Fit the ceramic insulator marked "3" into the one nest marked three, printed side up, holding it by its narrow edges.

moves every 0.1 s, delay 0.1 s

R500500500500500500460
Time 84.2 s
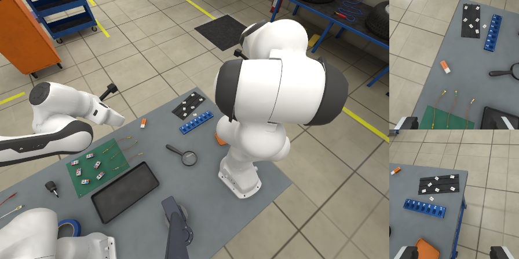C559 R548656420448582526564517575080e532560309 L412654365530587540582499442080e354566249

R495502499502496498460
R488504497506490494460
R482507496511483490460
R478509495514476487460
R477510495514473485464
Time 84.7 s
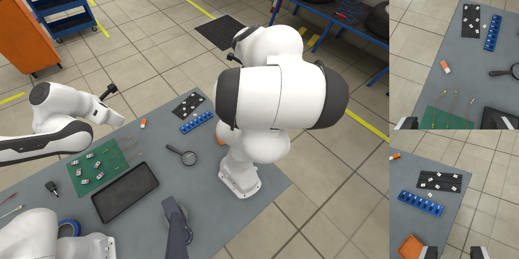C559 R542658419453584526549501587028e532561306 L412654365530587540582499442080e354566249

R478510495514472484500
R480510495513472484500
R480509495512471485500
R481509496511471485500
R482510496510471485500
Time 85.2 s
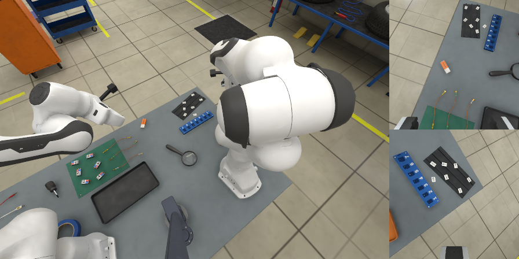C559 R530664417465590525490470595000e534562302 L412654365530587540582499442080e354566249

R483510495510471485500e501500501
R483510495509471485500
R483510496508470485500
R484510496507470485500
R484510496506470485500
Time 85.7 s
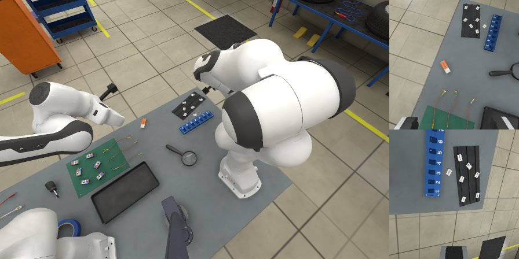C559 R520669414478594525431467565000e535561303 L412654365530587540582499442080e354566249

R484510496506470485500
R485510496505469485500
R486511497504469485500
R486511497503469485500
R486511496502469485500
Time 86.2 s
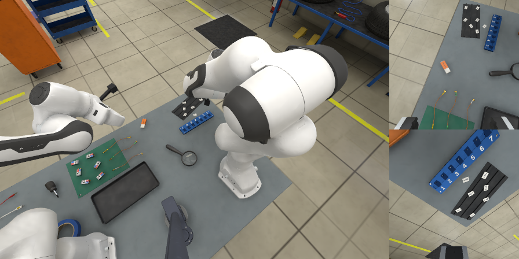C559 R512675412492597524401489509000e535560308 L412654365530587540582499442080e354566249

R486511497501469486500
R486511497500469486500
R487512497499469486500
R487512497499469486500e489500512
R488512497498469486500
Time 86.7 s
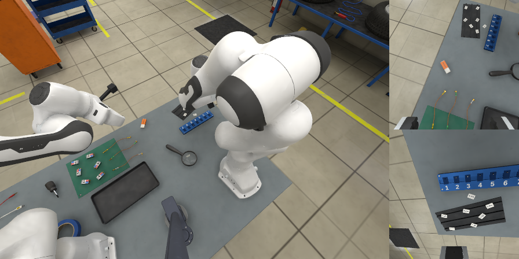C559 R504681410505597523416517449000e532559316 L412654365530587540582499442080e354566249

R488513497497469486500
R488514497496470486500
R489514497495470486500
R490515498494469486500
R490517498493469486500
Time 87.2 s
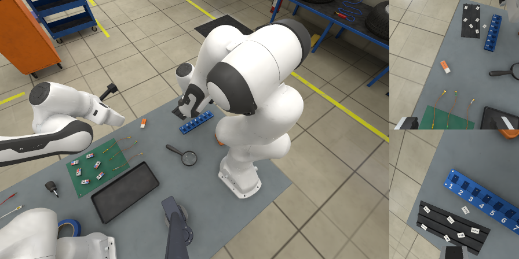C559 R498689409519595523468528410000e527559325 L412654365530587540582499442080e354566249

R490517497492471487500
R491515498492474488500
R493516500492475489500e539509563
R494520501491474488500e532518564
R495525500491473487500e520524559
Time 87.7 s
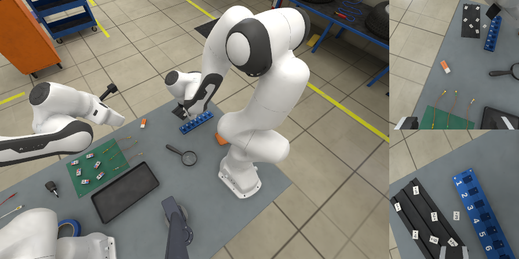C559 R493698408530593522526514405000e539561352 L412654365530587540582499442080e354566249

R497526500493480490500
R499525500495488494500
R500519500498495497500
R501513500500499499500
hold
